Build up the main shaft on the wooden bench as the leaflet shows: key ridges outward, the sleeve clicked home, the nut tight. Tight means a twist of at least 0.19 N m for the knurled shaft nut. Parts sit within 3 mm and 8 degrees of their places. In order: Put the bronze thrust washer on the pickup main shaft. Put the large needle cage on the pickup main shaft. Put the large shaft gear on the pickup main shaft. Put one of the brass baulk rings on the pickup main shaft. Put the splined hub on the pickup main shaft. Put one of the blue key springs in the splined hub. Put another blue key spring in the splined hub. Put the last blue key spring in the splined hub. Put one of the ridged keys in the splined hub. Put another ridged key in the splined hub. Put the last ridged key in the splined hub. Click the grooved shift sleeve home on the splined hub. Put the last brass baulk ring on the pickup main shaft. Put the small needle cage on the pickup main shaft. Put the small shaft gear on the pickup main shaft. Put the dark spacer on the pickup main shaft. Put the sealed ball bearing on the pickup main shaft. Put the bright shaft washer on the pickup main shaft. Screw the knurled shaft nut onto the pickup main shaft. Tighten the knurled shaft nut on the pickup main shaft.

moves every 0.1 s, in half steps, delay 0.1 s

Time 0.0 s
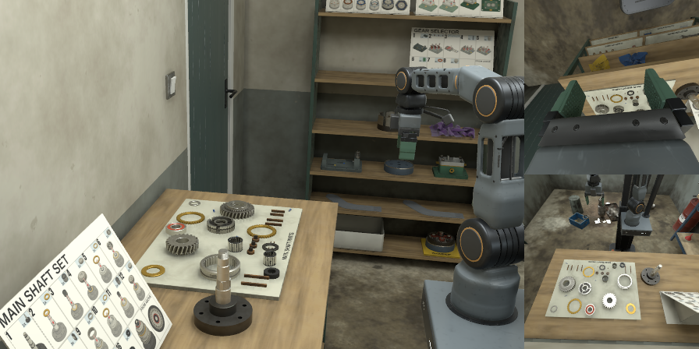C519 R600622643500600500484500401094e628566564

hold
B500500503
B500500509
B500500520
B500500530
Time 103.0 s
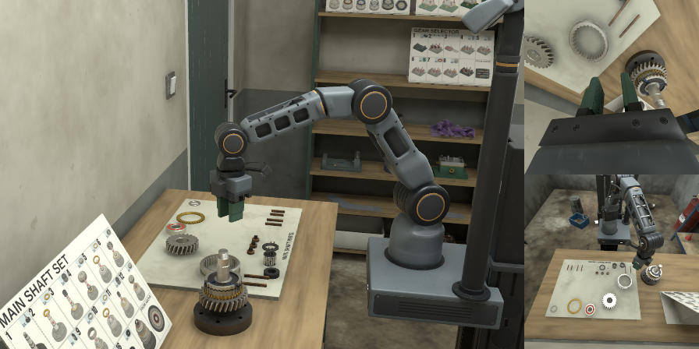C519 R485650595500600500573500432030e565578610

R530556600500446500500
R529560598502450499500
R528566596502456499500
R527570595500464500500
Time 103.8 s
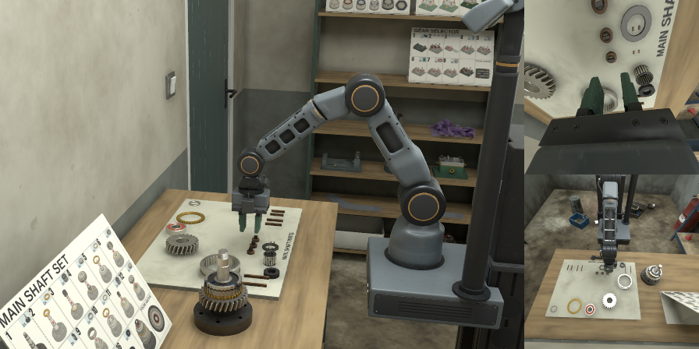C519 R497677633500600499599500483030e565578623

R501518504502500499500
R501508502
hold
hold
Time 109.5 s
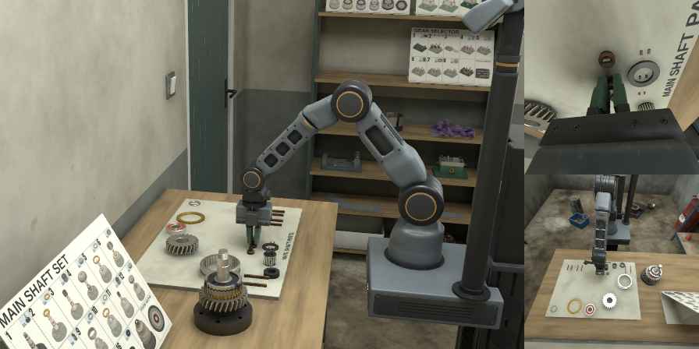C519 R499690645500600500599500484009e559583630

R496424480500504500500
R492408458500508500500
R488404434500514500500
R483414410499518498500
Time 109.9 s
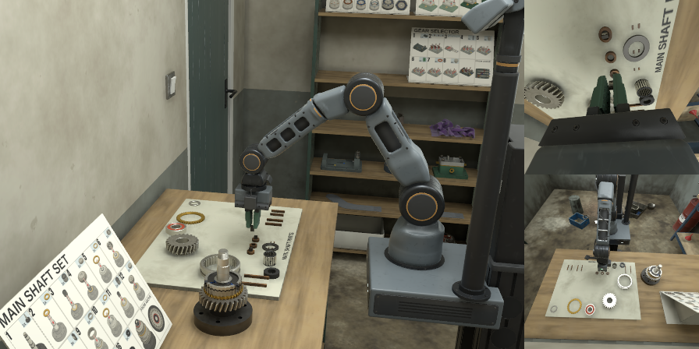C519 R498674639500600500598500480009e565578626

R481426393499522498500
R480440385499526498500
R479450379500528500500
R478462375498530501500
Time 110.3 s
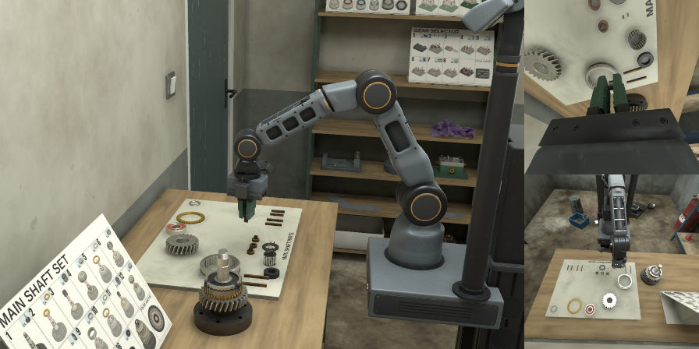C519 R494659617501600501593500463009e570575618

R477472373498528501500
R476482372499526498500
R477490369499522498500
R478506375498516501500
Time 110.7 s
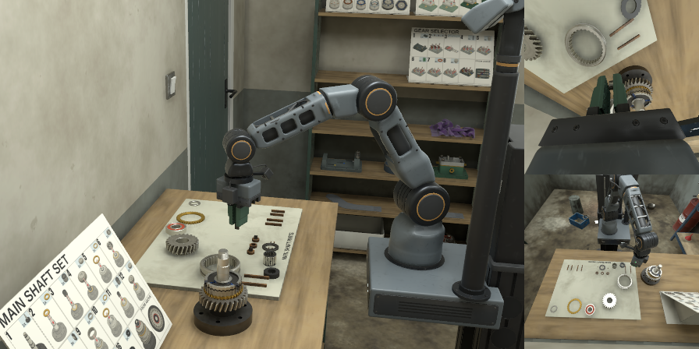C519 R489653591501600501584500446009e567577609

R481520389498510501500
R486530417498506501500
R491532450
R495524478
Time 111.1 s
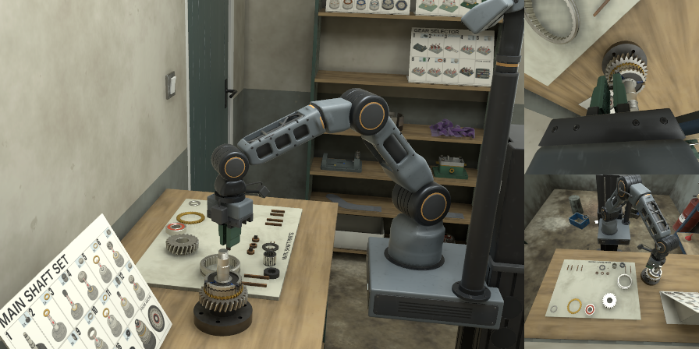C519 R485657570501600501580500440009e561583600

R498512494500500500500
R499506498
hold
hold
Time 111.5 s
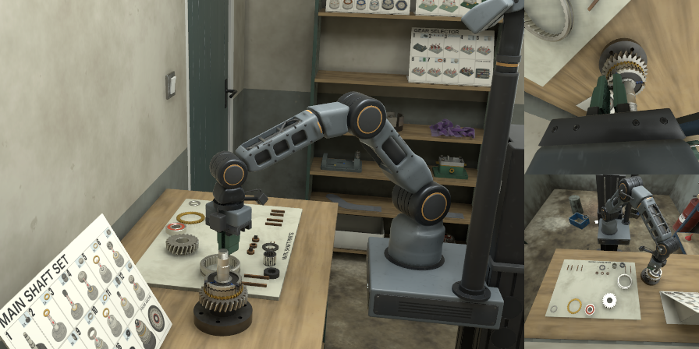C519 R485660569501600500580500440009e559585598

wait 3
R500510500
R500522500
R500536500500498500500
R498540501
